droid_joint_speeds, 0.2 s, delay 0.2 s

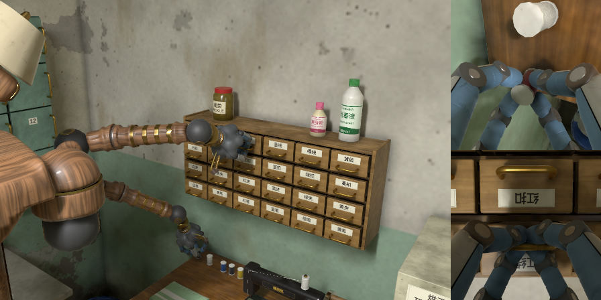R joints -60 96 79 120 138 68 64, 834 -216 659, 90 0 -43, 30 71 64, 0, tips 0 -10 176, 10 1 175, 1 9 175, -10 -1 175. L joints 10 70 -114 39 -108 37 -87, 956 122 40, 46 0 -89, -63 -71 -32, 20, tips 0 19 178, 20 1 177, 1 -21 178, -20 -1 178. Torso joints 455. Camera -390 -1023 1125, 77 56 -31, 59 -81 1

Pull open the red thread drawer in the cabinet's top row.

[-0.15, -0.03, -0.07, 0.30, -0.01, 0.14, -0.07, 0.99, 0.000, -0.106, 0.072, 0.139, 0.000, 0.107, 0.001, 0.141, 0.109, -0.140, 0.001, 0.110, 0.38, 0.27, -0.23, 0.97, -0.80, 0.09, 1.06, 0.97, 0.000, 0.000, 0.000, 0.000, 0.000, 0.000, 0.000, 0.000, 0.000, 0.000, 0.000, 0.000, 0.005]
